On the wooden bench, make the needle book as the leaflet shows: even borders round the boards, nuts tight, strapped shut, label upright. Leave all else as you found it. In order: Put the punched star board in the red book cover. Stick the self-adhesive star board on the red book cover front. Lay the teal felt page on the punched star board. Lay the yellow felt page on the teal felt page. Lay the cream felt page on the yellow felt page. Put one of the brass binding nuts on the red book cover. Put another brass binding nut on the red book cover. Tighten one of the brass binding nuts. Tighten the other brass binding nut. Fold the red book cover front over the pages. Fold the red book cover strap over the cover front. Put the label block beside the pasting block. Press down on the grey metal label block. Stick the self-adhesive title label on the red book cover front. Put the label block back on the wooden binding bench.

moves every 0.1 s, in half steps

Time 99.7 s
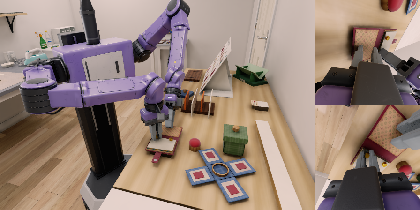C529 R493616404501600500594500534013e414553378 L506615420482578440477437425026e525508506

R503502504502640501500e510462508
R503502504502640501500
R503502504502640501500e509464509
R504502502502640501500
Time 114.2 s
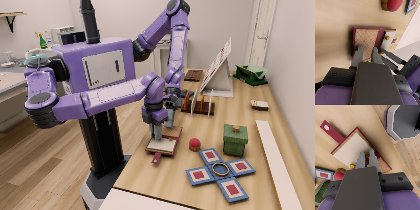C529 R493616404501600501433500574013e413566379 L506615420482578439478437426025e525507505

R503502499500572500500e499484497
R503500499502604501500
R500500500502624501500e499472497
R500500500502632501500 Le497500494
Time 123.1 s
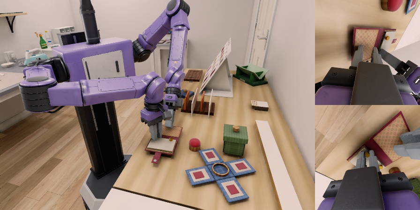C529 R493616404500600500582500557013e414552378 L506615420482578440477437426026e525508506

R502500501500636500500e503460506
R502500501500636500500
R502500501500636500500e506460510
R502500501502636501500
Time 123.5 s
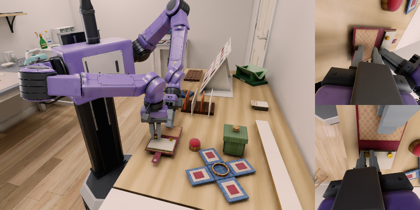C529 R493616404500600500599500490013e414544380 L506615420482578440477437426026e525507505

R504500502502636501500e507462513
R504500502502636501500
R504500502502636501500e509462516
R504500502500636500500
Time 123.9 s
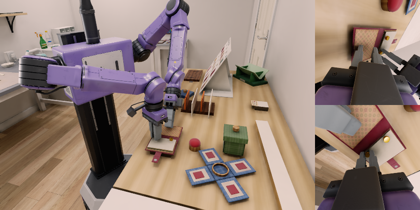C529 R493616404500600500561500421013e416537382 L506615420483578440478437426026e524507505

R504500502500636500500e509458521
R504500500500636500500
R504500500502636501500
R503500499500636500500e511456529
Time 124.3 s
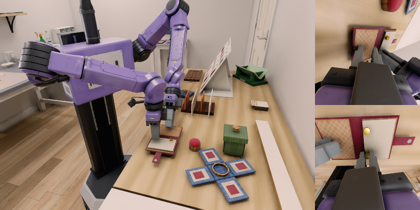C529 R493616404499600501476500403013e418529386 L506615420483578439478437426026e524507505

R503500499500636500500
R503500499500636500500
R503500499500636500500e515458540
R501500498500636500500
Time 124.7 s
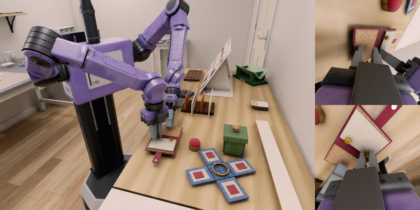C529 R493616405500600501413501451013e420522392 L506615420483578439478437426026e524507505

R501500498499636502500e516462545
R501500498499636502500
R501500498499636502500e519464552
R499500497499636502500
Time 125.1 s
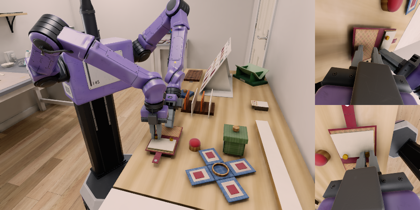C529 R493616405500600501402500519013e423515401 L506615420483578439478437426025e524507505

R501500498500636500500
R500500500500628500500
R501500498500590500500e519478556
R499500497500548500500
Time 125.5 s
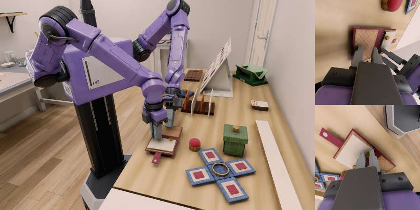C529 R493616404501600501443500582013e426510411 L506615420482578439477437426025e525507505

hold
hold
hold
R501500498499484502510
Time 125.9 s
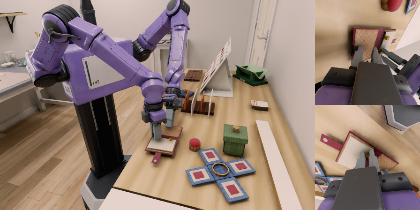C529 R493616404501600501454500589013e427509413 L506615420482578439477437426025e525507505

R500498500499464502508
R500500500500428500500
R500500500500398500500e483518452
R500500500500376500500
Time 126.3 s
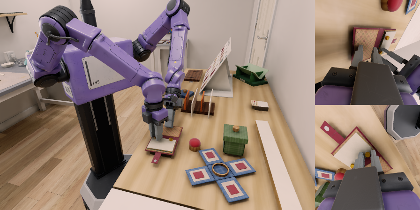C529 R493616404500600501426500568021e426511409 L506615420482577439478437426025e525507505

R501500498500368500500
R501500498501366498500e481534444
R502502501501366498500
R501500498500366500500e481540446
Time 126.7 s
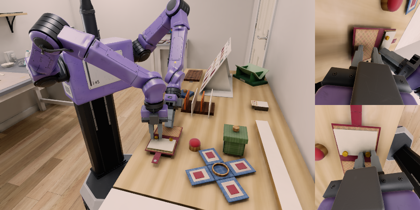C529 R493615404500600501400500505021e422516399 L506615420482578439478437426025e524507505

R501500498500372500500
R501500498500410500500
R501502498500452500500
hold
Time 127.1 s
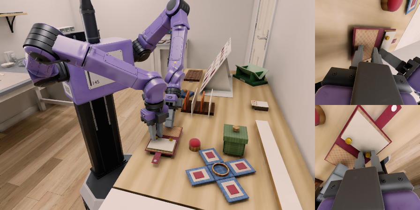C529 R493615404500600501418500442021e420521393 L506615420482578439478437426025e524507505

hold
hold
hold
R500500500500516500479
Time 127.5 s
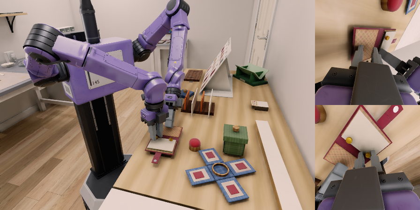C529 R493616404500600501420500440020e420521393 L506615420482578439478437426025e524507505

R500500500500536500500e501490510
R502500501500572500500
R502500501500600500500e510474531
R503500499500596500500
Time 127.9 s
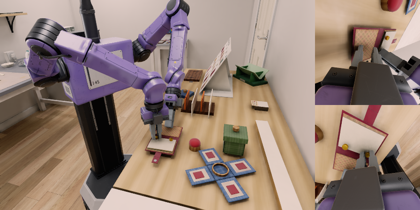C529 R493616404500600501405500470013e421518396 L506615420482578439478437426025e524507505

R500500500500484500500 L501500498
hold
hold
L500502500
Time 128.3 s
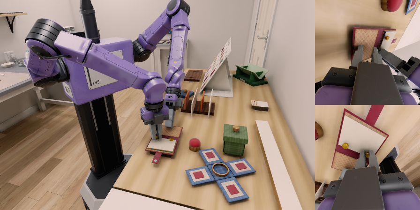C529 R493616404500600501407500464013e421518396 L506615420482578440478437425026e525508506

hold
R500500500500502500500
R500500500500514500500 L500506500
R500500500500534500500 L502510501
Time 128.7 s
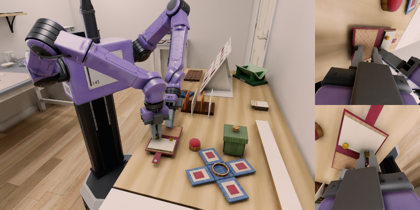C529 R493616404500600501405500468013e421518396 L506615420482578440478437426026e525507505

R500500500499570502500e510482524
R500502500499596502500 L502510501
R501502498500582500500 L500510500500500500500
R500500500500546500500
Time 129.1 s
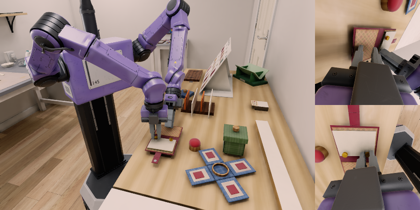C529 R493616405500600500401500513013e423515401 L506616420482577439477437426025e525507505

hold
R501500498
hold
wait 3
R502502496
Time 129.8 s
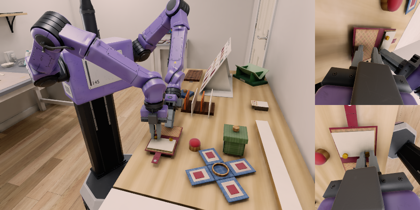C529 R493615405500600500401500516013e423514402 L506615420482577439477436426025e524507505

hold
hold
R502498496500486500510
R502494496500466500508
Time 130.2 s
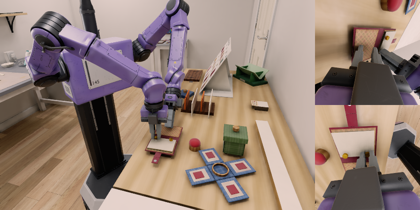C529 R493615404500600500401500515022e423514402 L506615420482577439477436426025e524507504

R501490498502428501500e485518469
R500490500500394500500e482528458
R503490499500370500500e479536452
R503492499501362498500e479538454
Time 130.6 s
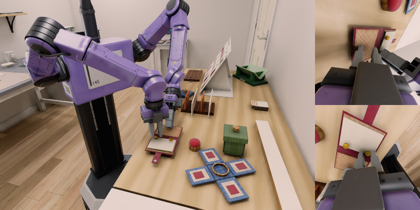C529 R493614404500600501408500462021e420518396 L506615420482577439477436426025e524507505

R506492497500360500500e485544457
R510494494500360500500e489548462
R520496493500360500500e499554468 L502508501
R526498489500362500500e505556473
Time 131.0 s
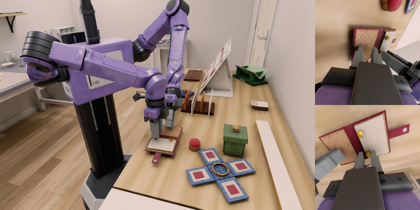C529 R495612404500600500466500406021e418526389 L506615420482577439478436426025e524507505

R531500490501360498500e512558479
R534502489501360498500e513558484
R534502489501360498500e513556489
R534504489500360500500e519558494
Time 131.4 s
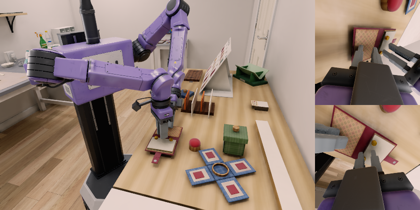C529 R499612402500600501537501407021e420536386 L506615420482577439478436426025e524507505

R534504489498360499500e522556498
R534506489498360499500e520552502
R531504490501360498500e517550502
R527506492501360498500e514548503
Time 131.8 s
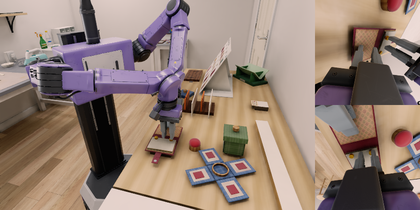C529 R505613400500600500597500475021e424545386 L506615420482577439478436426025e525507505

R519508494501360498500e511546501
R511510497501360498500e505546498
R504510497499360497500e499542497 Le499502493
R501510498499360497500e498538495
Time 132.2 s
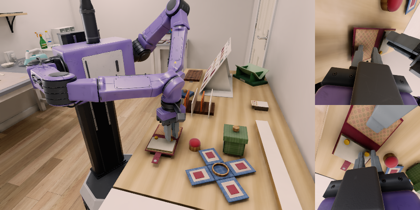C529 R508614400500600501584500555021e425553386 L506615420482577439478436426025e524507505

R501510498499360497500e499538497
R502508501500360500500e500538500 Le498502495
R500508500500360500500e499540502
R500506500500360500500e501536503
